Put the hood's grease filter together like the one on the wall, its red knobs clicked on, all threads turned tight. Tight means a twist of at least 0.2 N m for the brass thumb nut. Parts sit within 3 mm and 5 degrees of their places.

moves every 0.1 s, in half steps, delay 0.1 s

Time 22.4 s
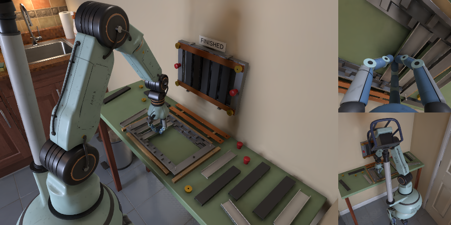C537 R487663439500600499437501578006t500487647i508505646m492505646e458534391

Rt500496499i506503500m494503500
Rt500499500m498502500
hold
hold
R500490500
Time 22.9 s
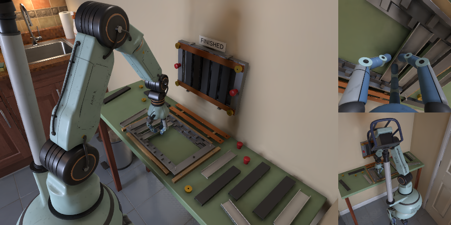C537 R487663438500600499437501578019t500482646i515509646m485509646e458534391

R500468500
R508452488500506500500
R521448461500518500500
R537458436500528500500
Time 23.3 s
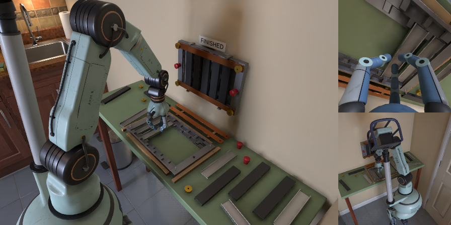C537 R488657438500600499439501579019t500482646i515509646m485509646e456532387

R549478418500536500500
R554494406500542500500
R555500405500544500500
R554502406498544499500
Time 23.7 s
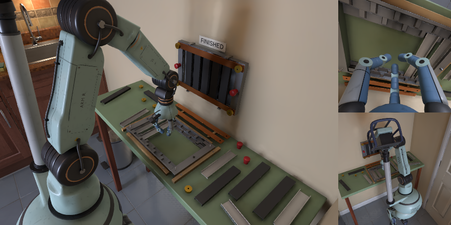C537 R498651421500600500461500592019t500482646i515509646m485509646e454527377

R554500406498544499500
R554500406498544499500
R555502405498544499500
R555502405498544499500
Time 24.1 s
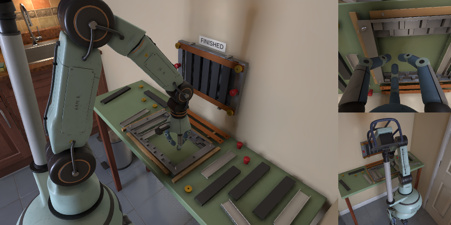C537 R511651397500600500498500600019t500482646i515509646m485509646e457527370

R557500406498544499500
R557500406498542499500
R555502405498544499500
R554502406498544499500
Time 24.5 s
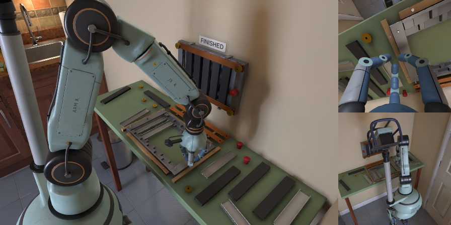C537 R521651379500600500527500596019t500482646i515509646m485509646e461528367

R554502406498544499500
R555502405498544499500
R556500408498542499500
R557500406498542499500
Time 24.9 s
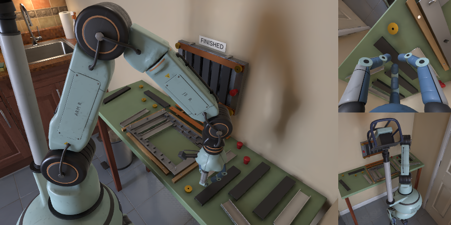C537 R534651356500600501560500580019t500482646i515509646m485509646e471531360

R554502406498544499500
R553502408500542500500
R548500416500538500500
R537500436498530499500
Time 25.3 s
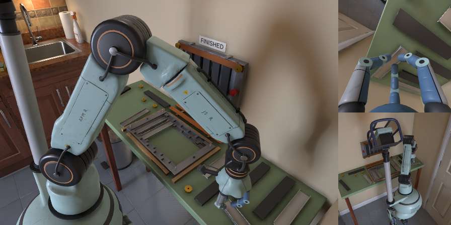C537 R545652338500600501580500560019t500482646i515509646m485509646e479535354

R526500457498520499500i499500500
R515502474498512499500
hold
R501500498
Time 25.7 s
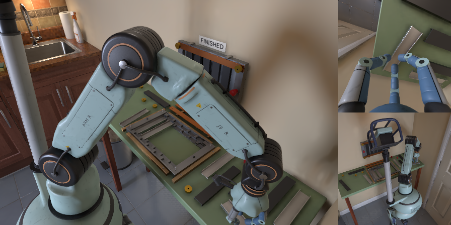C537 R551652327500600501589500545019t500482647i515509646m485509646e484539349

hold
hold
hold
R502514504
R504528505
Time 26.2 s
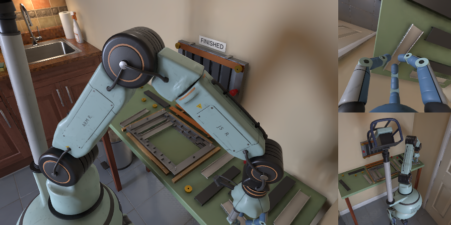C537 R551652327500600500589500545018t500482647i514509646m485509646e484539349

R505534503499498502500
R505532503
R502530501500500500500
R500526500
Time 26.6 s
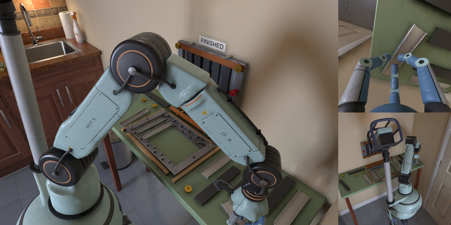C537 R552658328499600500589501546018t500482647i514509646m485509646e488542349

R498522499
R500518500
hold
hold
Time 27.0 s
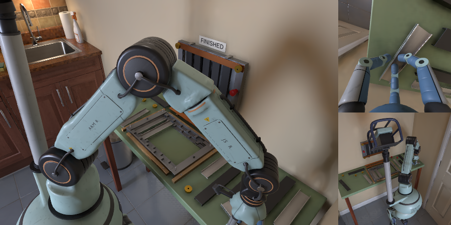C537 R552663328500600500589500546018t500482647i514509646m485509646e490544349

R500500500
hold
Rt500505500i497498500m503498500
hold
Rt500505500i496498500m503497500
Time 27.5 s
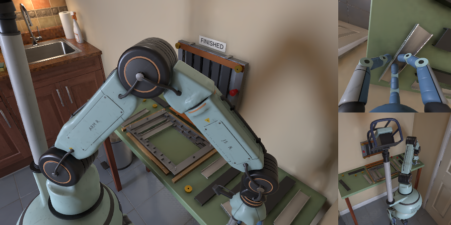C537 R552664328500600500589500546015t500485647i513508646m486508646e490544349

Rt500505500i496497500m503497500
Rt500505500i496498500m504498500
Rt500505500i496497500m504498500
Rt500500499i496497500m504498500
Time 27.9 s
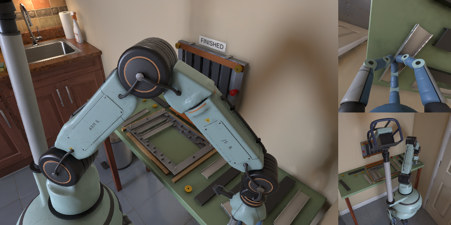C537 R552664328500600500589500546006t500490647i509506647m490506647e490544349

Rt500499500i495497500m499500500
Rt500501499i497497499m501499499
Rt500508497i496497496m505497497
Rt500512495i492494494m511493494
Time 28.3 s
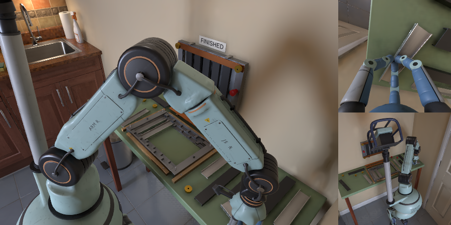C537 R552664328500600500589500546003t500490647i506505647m492505646e490544349

Rt500514493i488492491m513492491
R500496500t500512494i488491492m512491492
R500480500m511491493
R498460503500498500500t500511494m510491493
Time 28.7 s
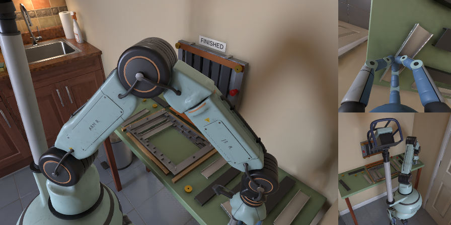C537 R552663328500600500589500546000t500492646i506505646m494505645e490544349

R490442519500490500500i489491492
R476436540500480500500
R464458562500468500500
R452484581500458500500
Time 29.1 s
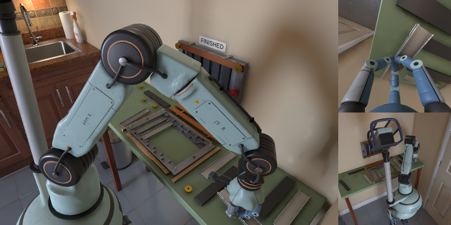C537 R548651334500600500583500555000t500492646i506505646m494505646e483538352

R447498587500456500500
R448500590502454501500
R448500590502454501500
R447500587502454501500
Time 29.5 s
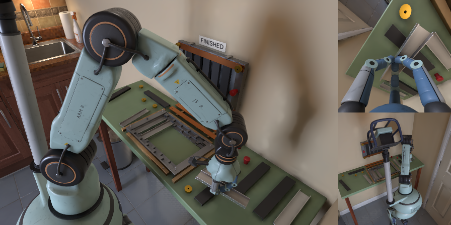C537 R536651356500600500557500582000t500492646i506505646m494505646e470531361

R446500589502454501500i490490492m509490493
R449500589500456500500
R449500589502456501500
R446498589502454501500
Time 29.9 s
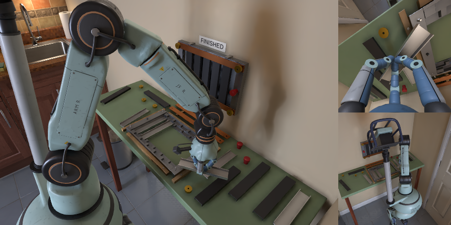C537 R524651375500600499525500597000t500492647i506504646m494504646e462528367

R447498587502454501500
R446500589502452501500
R448500590502454501500
R449500589502456501500
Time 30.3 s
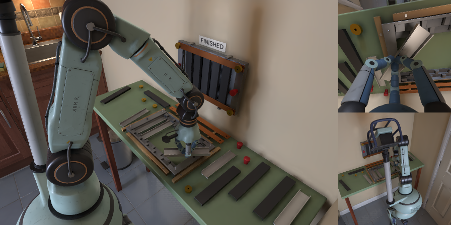C537 R513650395500600499490501600000t500491647i506504646m494504646e456526370

R448500590502454501500
R448500590502454501500
R448500590502454501500
R450502587502456501500
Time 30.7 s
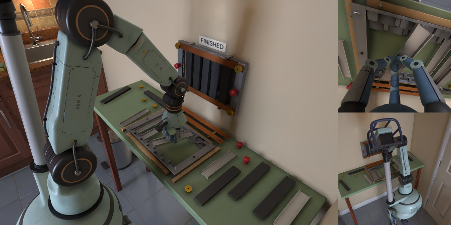C537 R501650415500600499456501590000t500491647i506504646m494504646e454527375

R457514572502462501500
R468526556502472501500i491490493m508490493
R484530532502484501500
R496526509
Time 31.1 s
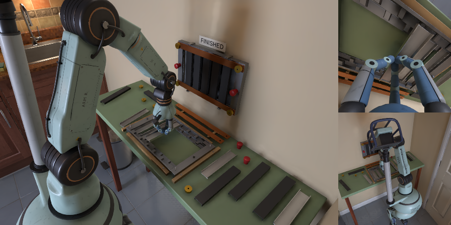C537 R494654427500600499438501579000t500491647i506504646m494504645e455529380

R500516500
hold
hold
hold
hold
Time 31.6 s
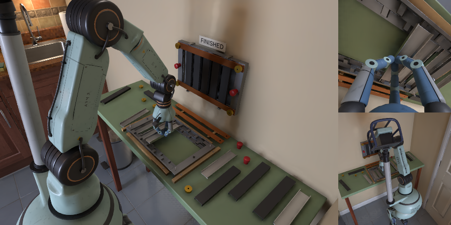C537 R494657427500600500437500578000t500491647i506504646m494504645e457530382

R502500501
R505500503500502500500
R508502505t500512493i492490493m507490494
R505506503
R502508501
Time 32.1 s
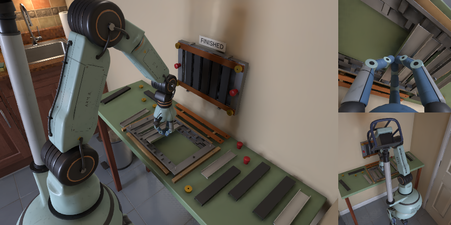C537 R495658428500600500438500579000t500491647i506504646m494504645e458531383

R500508500
R500508500
R500510500
R500510500
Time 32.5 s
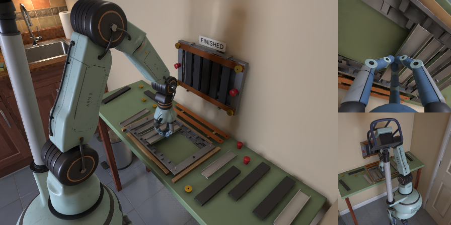C537 R495659428500600500438500579000t500491647i506504646m494504645e458531384

R502510501
R502510501
R500510500501500498500
R498508499502500497500
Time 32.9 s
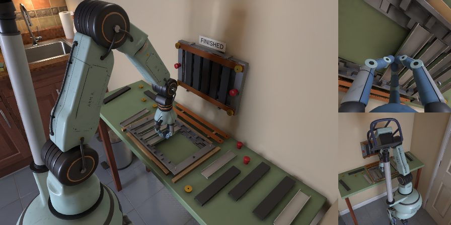C537 R495662428500600500438500579000t500491647i506504646m494504645e460532386

R498504499
Rt500513493i493491494m506490494
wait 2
Rt500509496i495494497m504494497
Rt500502499i499498499m501498499
Rt500498500i501501500m499501500
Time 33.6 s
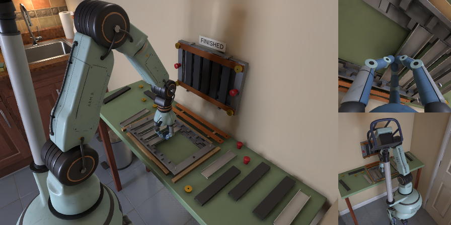C537 R495663428501600501438500579000t500491647i506504646m493504645e460532386

Rt500496500i503502500m497502500
Rt500494500i507503500m494503500
Rt500494500i508504500m492503501
Rm494503501
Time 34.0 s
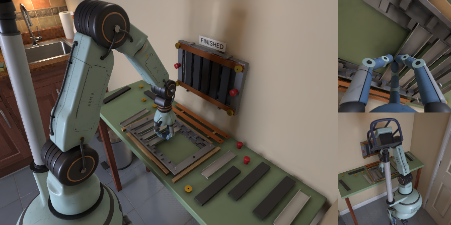C537 R495663428501600501438500579010t500486647i510506646m490506645e460532386

hold
Ri501500500
hold
R500496500
R500478500
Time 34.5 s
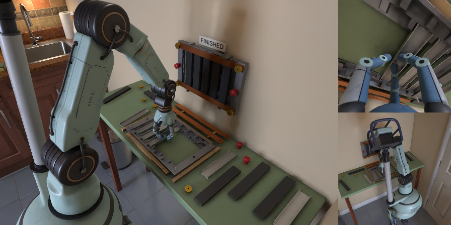C537 R495662428501600501438500579019t500483647i515508646m485509646e459532385

R506460494
R524448482
R544450466
R562472452
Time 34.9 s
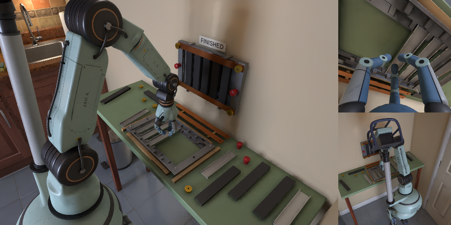C537 R499654425502600501438500579019t500483647i515508646m485509646e457529381

R575492444
R582500441
R579500442497502501500
R578502439
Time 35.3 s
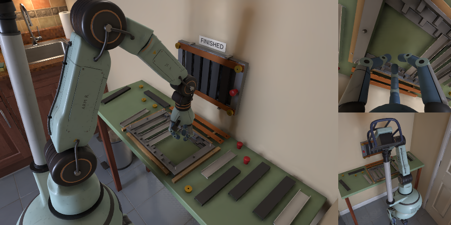C537 R515651413501600501438500579019t500483647i515508646m485509646e460529377

R580502440
R580500440
R576500442
R566500450499500502500
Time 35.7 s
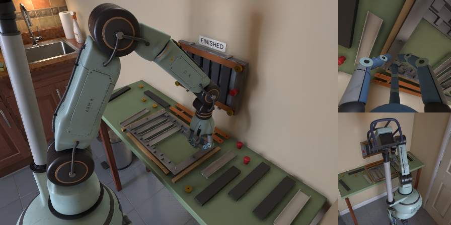C537 R534651398500600501439500579019t500483647i515508646m485509646e471534375

R553502459
R538502472498500499500
R522500485
R507500493
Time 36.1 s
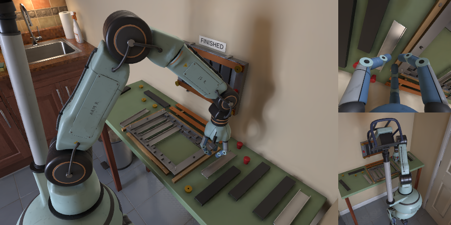C537 R542651392499600500439499579019t500483647i515508646m485509646e476536373

R502500497
hold
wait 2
R501514503
R502528504
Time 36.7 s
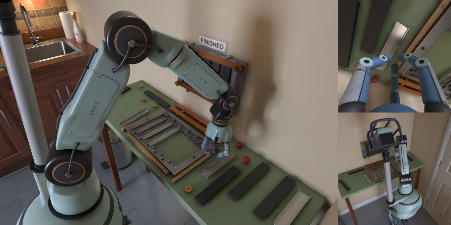C537 R543651391500600500439500579019t500483647i515508646m485509646e476536373

R504532505500498500500
R502534504
R500532500
R498528499
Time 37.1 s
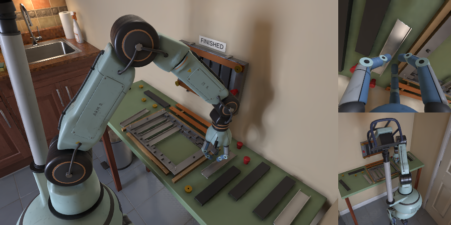C537 R544659392500600500438500578019t500483647i515508646m485509646e481540375

R500522500
R502518501
R500510500
hold
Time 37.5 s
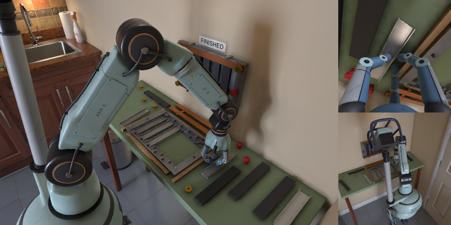C537 R544663392500600500438500578019t500483647i515508646m485509646e483541375

R500500500
hold
Rt500506499i496498500m504497500
hold
Rt500505500
